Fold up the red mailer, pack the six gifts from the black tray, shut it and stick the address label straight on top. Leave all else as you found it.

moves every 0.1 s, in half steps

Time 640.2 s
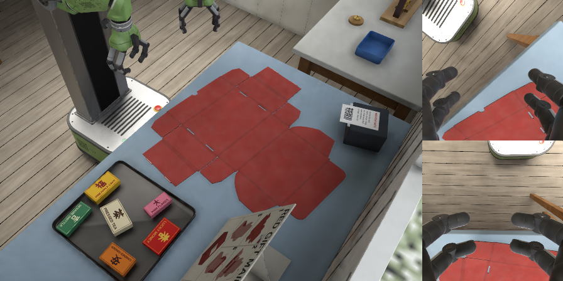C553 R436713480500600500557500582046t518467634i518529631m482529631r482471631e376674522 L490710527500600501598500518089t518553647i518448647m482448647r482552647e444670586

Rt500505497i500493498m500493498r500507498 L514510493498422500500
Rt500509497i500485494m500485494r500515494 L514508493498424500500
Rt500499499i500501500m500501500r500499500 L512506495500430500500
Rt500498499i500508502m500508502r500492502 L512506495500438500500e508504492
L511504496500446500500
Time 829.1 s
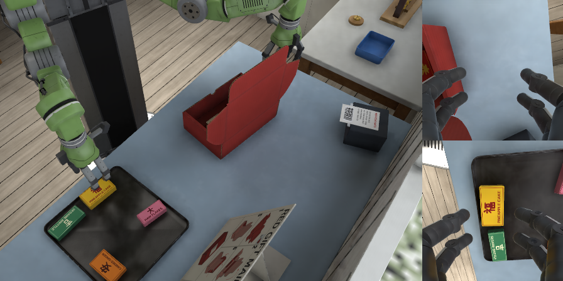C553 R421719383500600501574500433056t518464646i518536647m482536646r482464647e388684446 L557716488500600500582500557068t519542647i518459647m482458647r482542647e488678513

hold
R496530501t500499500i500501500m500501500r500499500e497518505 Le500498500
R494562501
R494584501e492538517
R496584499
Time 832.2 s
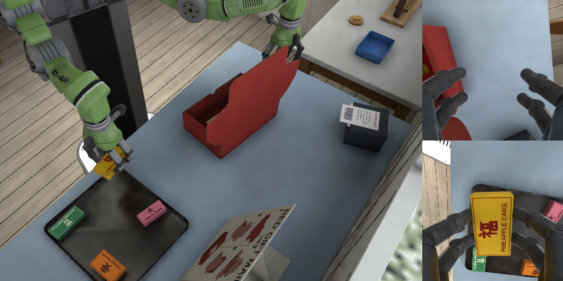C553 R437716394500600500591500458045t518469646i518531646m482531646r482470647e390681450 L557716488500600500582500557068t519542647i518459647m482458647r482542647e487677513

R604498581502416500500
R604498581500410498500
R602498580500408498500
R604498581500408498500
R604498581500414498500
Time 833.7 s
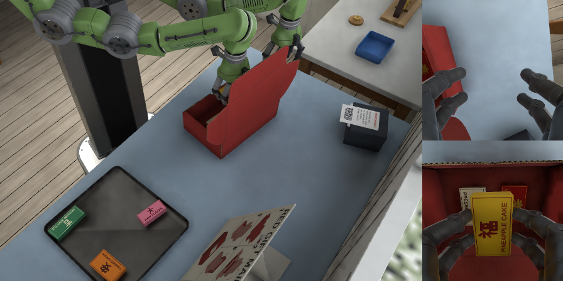C553 R518718454499600500572501570045t518469646i518531646m482531646r482470647e440668460 L557716488500600500582500557068t519542647i518459647m482458647r482542647e487677513

R569556554
R538578532
R512582511
R498568500
R499546498
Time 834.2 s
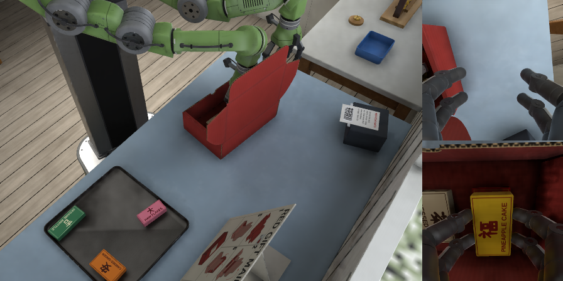C553 R525735459499600500572501570045t518469646i518531646m482531646r482470647e448667463 L557716488500600500582500557068t519542647i518459647m482458647r482542647e487677513

R499524498
R498508500
hold
Re509464498
hold
hold
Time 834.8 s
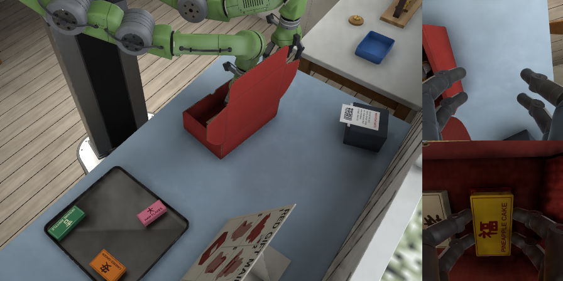C553 R525738459500600500572500569045t518469646i518531646m482531646r482470647e448668463 L557716488500600500582500557068t519542647i518459647m482458647r482542647e487677513

R496496499
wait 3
R496498499t500504499i500493499m500493499r500507499
Rt500499500i500499500m500499500r500501500
Ri500501500m500501500r500499500
Rt500499500i500502500m500502500r500499500
Rt500498500i500502500m500502500r500498500
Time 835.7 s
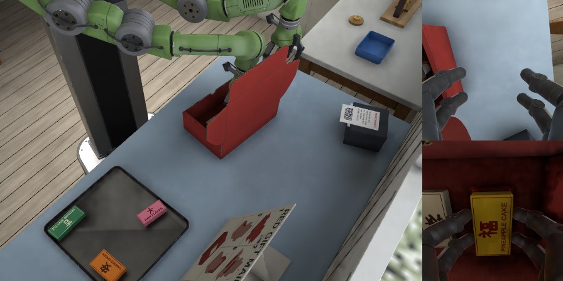C553 R525738459500600500572500569049t518468646i518532647m482532647r482468647e448668463 L557716488500600500582500557068t519542647i518459647m482458647r482542647e487677513

Rt500497500i500503500m500503500r500498500
Rt500495500i500505500m500505500r500495500
hold
hold
hold
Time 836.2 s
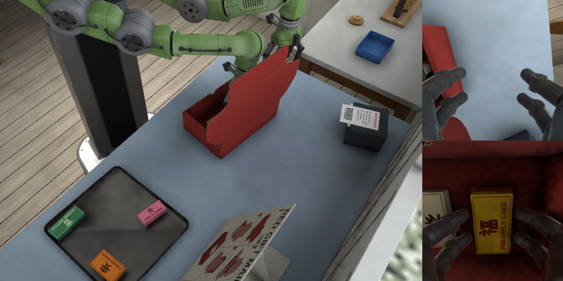C553 R525738459500600500572500569059t518462646i518537647m482537647r482463647e448668463 L557716488500600500582500557068t519542647i518459647m482458647r482542647e487677513

R496480501
R496448501
R488416491
R472398473
R450410445
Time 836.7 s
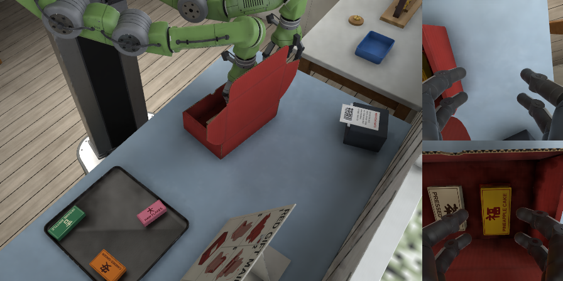C553 R523723456501600500572499569060t518462646i518538647m482538647r482462647e445668462 L557716488500600500582500557068t519542647i518459647m482458647r482542647e487677513

R425446416
R407480398
R403496390
R403500390
R402500392
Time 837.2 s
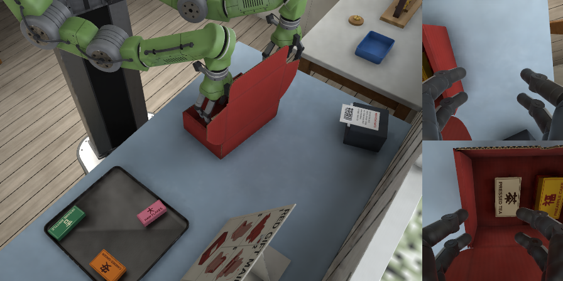C553 R502716432502600500572498569060t518462646i518538647m482538647r482462647e429675452 L557716488500600500582500557068t519542647i518459647m482458647r482542647e487677513

R402500392
R403500390
R406502387499498504500e451494466 Le502502499
R411502384
R416504379500496502500
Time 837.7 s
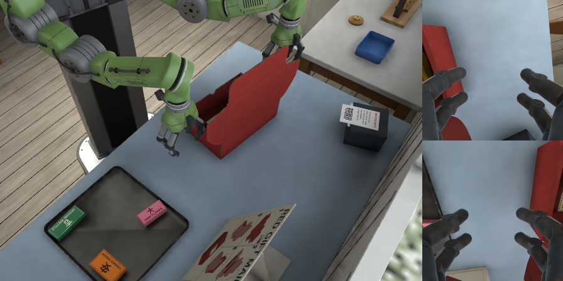C553 R478716405501600500571499570060t518462646i518538647m482538647r482462647e415675444 L557716488500600500582500557068t519542647i518459647m482458647r482542647e488678513

R423504377500494502500
R427504374498492501500
R429502374498492501500
R427502374498494501500
R429502374498494500500
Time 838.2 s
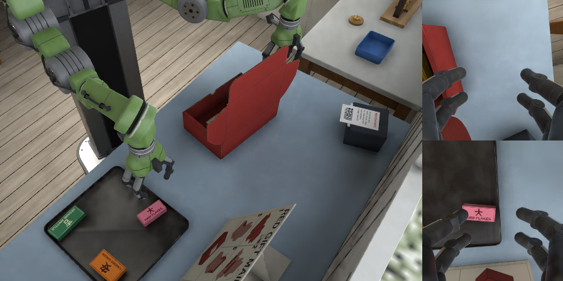C553 R460717373500600501567499574060t518462646i518538647m482538647r482462647e410672429 L557716488500600500582500557068t519542647i518459647m482458647r482542647e487678513

R429504374498492500500
R429504374498492500500
R430502378498492500500
R435500384496494499500
R444500400496494499500
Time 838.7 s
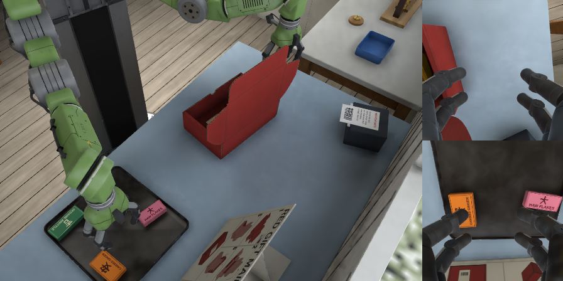C553 R443719342500600501562499578060t518462646i518538647m482538647r482462647e407664409 L557716488500600500582500557068t519542647i518459647m482458647r482542647e487678513

R457500422
R470500452498496500500
R487498478
hold
hold
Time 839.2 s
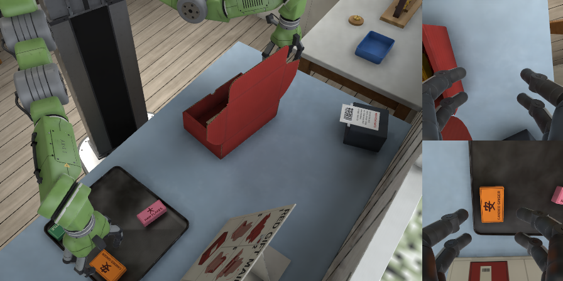C553 R436719330500600501560499580060t518462646i518538647m482538647r482462647e406658401 L556716488500600500582500557068t519542647i518459647m482458647r482542647e487678513

hold
R498498501
R498504501t500499500i500501500m500501500r500499500
R499530504
R503560505
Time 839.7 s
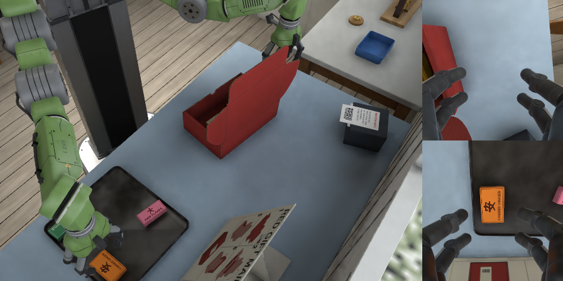C553 R436721330500600500560499580061t518462646i518538647m482538647r482462647e406659401 L557716488500600500582500557068t519542647i518459647m482458647r482542647e487678513

R503582505
R501586504
R499572504498500500500
R500552502
R500528502
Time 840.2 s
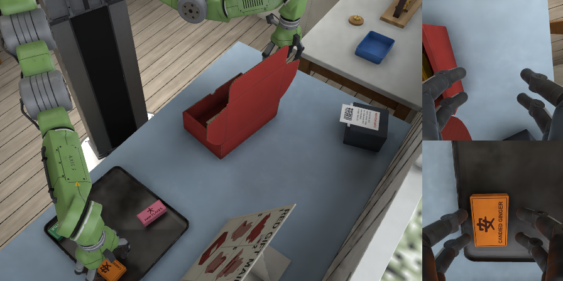C553 R437740331500600501560499580061t518461646i518538647m482538647r482462647e407663400 L557716488500600500582500557068t519542647i518459647m482458647r482542647e487678513

hold
hold
Rt500503500i500497500m500497500r500503500
Rt500505500i500495500m500495500r500505500
Rt500505500i500495500m500495500r500505500
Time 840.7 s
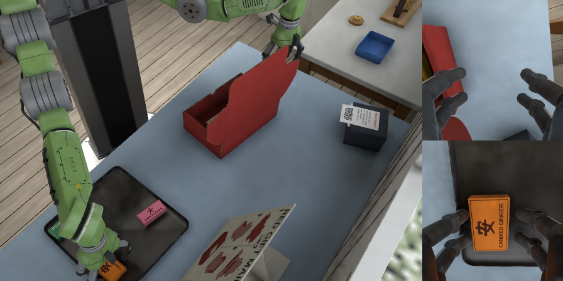C553 R437742331500600500560500580056t518464646i518536647m482536647r482464647e407663400 L557716488500600500582500557068t519542647i518459647m482458647r482542647e487678513

Rt500505500i500495500m500495500r500505500
Rt500505500i500495500m500495500r500505500
Rt500505500i500495500m500495500r500506500
Rt500501500i500499500m500499500r500502500
Rt500504499i500493498m500494498r500507498
Rt500507498i500488497m500488497r500512497
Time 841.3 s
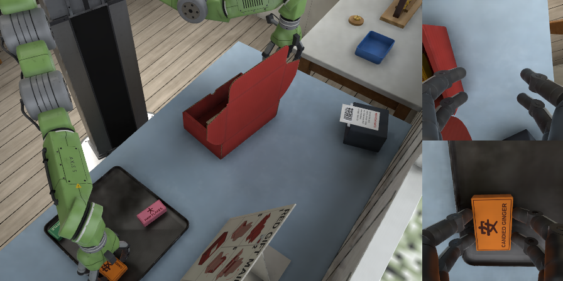C553 R437742331500600500560500580047t518469647i518532647m482532647r482469647e407663400 L557716488500600500582500557068t519542647i518459647m482458647r482542647e487678513

Rt500510498i500485497m500485497r500514497
Ri500486497m500486497r500514497
hold
Ri500487497
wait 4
R499498506
hold
hold
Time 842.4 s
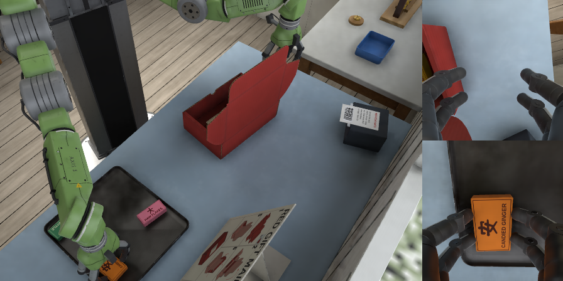C553 R437742331500600500560500580045t518469647i518531646m482531646r482469647e406664401 L557716488500600500582500557068t519542647i518459647m482458647r482542647e487678513

hold
R500464502
R499426504
R502388509
R508380525
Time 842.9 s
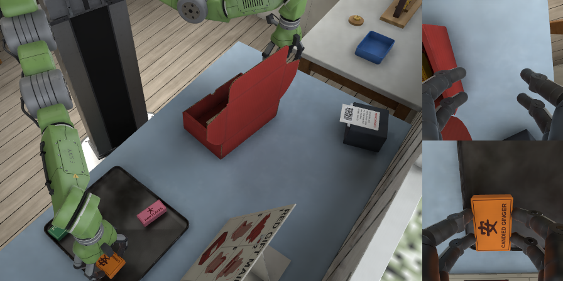C553 R437729331500600500560500580045t518469647i518531646m482531646r482469647e406664403 L557716488500600500582500557068t519542647i518459647m482458647r482542647e487678513

R531406561500504500500
R552450599502506500500
R567482625503508503500
R570492628503508503500
R570498630502510500500
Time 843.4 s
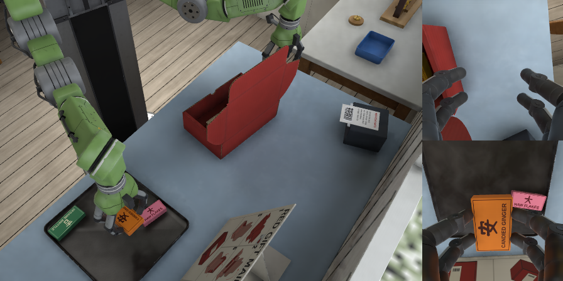C553 R450716354500600499564501577045t518470647i518531646m482531646r482469647e409670419 L557716488500600500582500557068t519542647i518459647m482458647r482542647e487678513

R568500629502510500500
R568500629502510500500
R570500630504510501500
R570500630502510499500
R570500628502508499500
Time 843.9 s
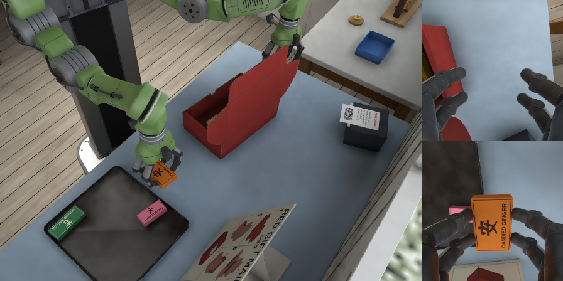C553 R469716387500600499570501571045t518470647i518531646m482531646r482469647e413676436 L557716488500600500582500557068t519542647i518459647m482458647r482542647e487678513

R570500630
R568498627502502500500
R566498627
R568498627
R574498621
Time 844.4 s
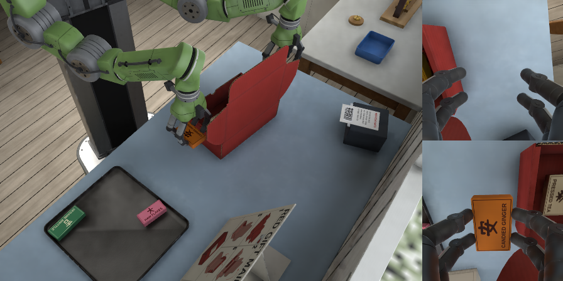C553 R487716419500600499572501569045t518470647i518531646m482531646r482469647e420678449 L557716488500600500582500557068t519542647i518459647m482458647r482542647e487678513

R582502614
R590514604
R586532587
R557560555
R523582524
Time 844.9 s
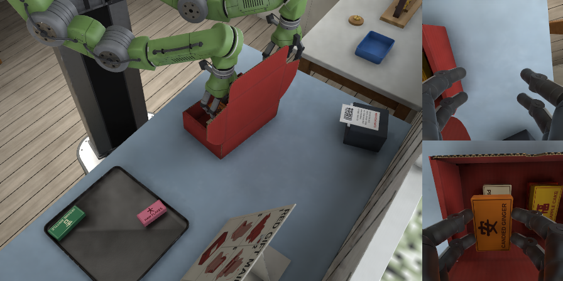C553 R508723442499600499572502569045t518470647i518531646m482531646r482470647e434677456 L557716488500600500582500557068t519542647i518459647m482458647r482542647e487678513

R501578506
R496554499
R496528499
hold
hold
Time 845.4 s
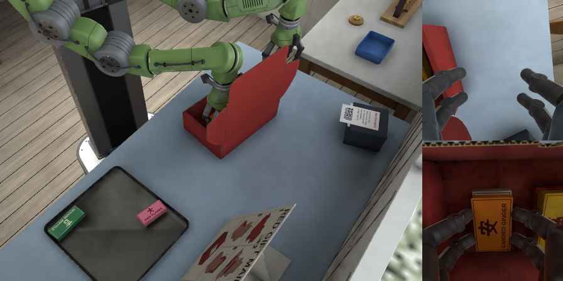C553 R509736443500600500572500569045t518470647i518531646m482531646r482469647e433682457 L557716488500600500582500557068t519542647i518459647m482458647r482542647e487678513

R498498500
hold
hold
R497498497
hold
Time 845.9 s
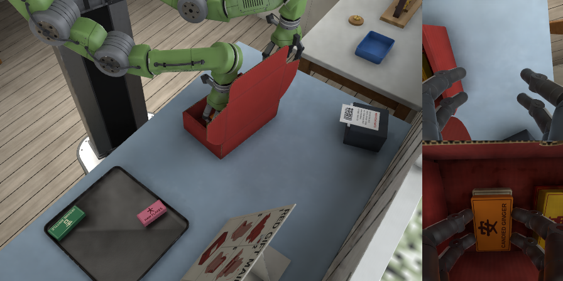C553 R509736443500600500572500570045t518470647i518531646m482531646r482469647e433682457 L557716488500600500582500557068t519542647i518459647m482458647r482542647e487678513

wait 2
Rt500505499i500493499m500493499r500507499
R496498499t500499500i500499500m500499500r500501500
Ri500501500m500501500r500499500
Rt500499500i500502500m500502500r500499500
Rt500498500i500502500m500502500r500498500
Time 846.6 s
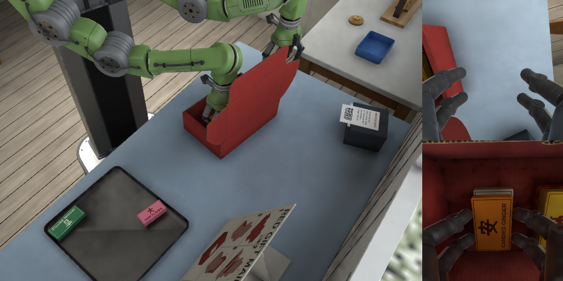C553 R509736442500600500572500570049t518468647i518533647m482533646r482468647e433682457 L557716488500600500582500557068t519542647i518459647m482458647r482542647e487678513

Rt500497500i500503500m500502500r500497500
Rt500495500i500505500m500504500r500495500
Ri500504500m500504500
hold
hold
R498486501
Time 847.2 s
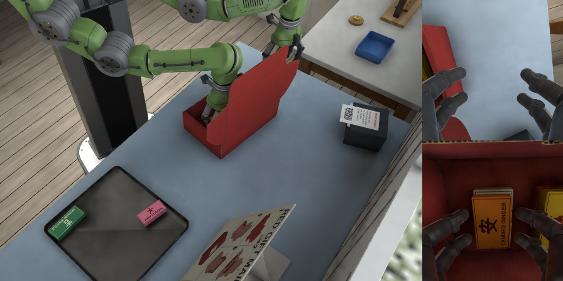C553 R509736442500600500572500570059t518463647i518537647m482537646r482463647e433682457 L557716488500600500582500557068t519542647i518459647m482458647r482542647e487678513

R498460501
R493432494
R483412484
R464418461
R444444435
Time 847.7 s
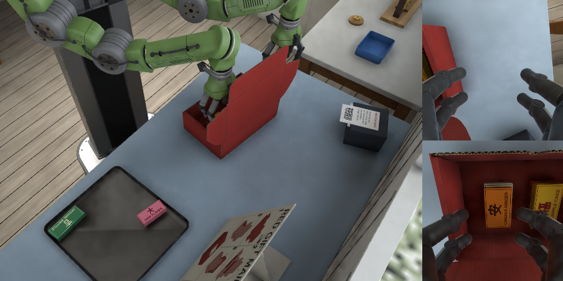C553 R506720439501600500572500570059t518462647i518537647m482537646r482463647e432678455 L557716488500600500582500557068t519542647i518459647m482458647r482542647e487678513

R428472415t500505500i500495500m500495500r500505500
R423488408
R422498407500496502500t500505500i500495500m500495500r500505500
R422500407500486502500t500503500i500496500m500496500r500505499
R422500405500468502500t500507498i500490498m500490498r500510497
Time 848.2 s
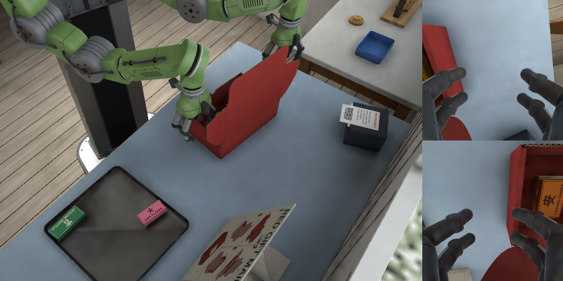C553 R487716417501600500569499572048t518468647i518532647m482532647r482468647e420679447 L557716488500600500582500557068t519542647i518459647m482458647r482542647e487678513

R424502404500446502500t500501500i500499500m500499500r500501500
R429504401500428502500r500497501
R434504398500416502500m500504501
R441504393498410501500r500498500
R450506393498406500500
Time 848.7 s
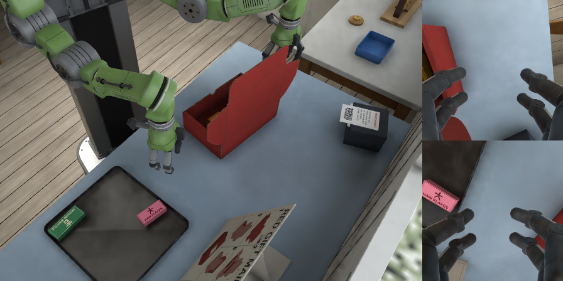C553 R470717391500600501513499599045t518469647i518531647m482531647r482469647e412675438 L557716488500600500582500557068t519542647i518459647m482458647r482542647e487678513

R457506397498406500500
R461506406498410500500
R467504422498420500500
R474502438498432500500
R481500458496452499500
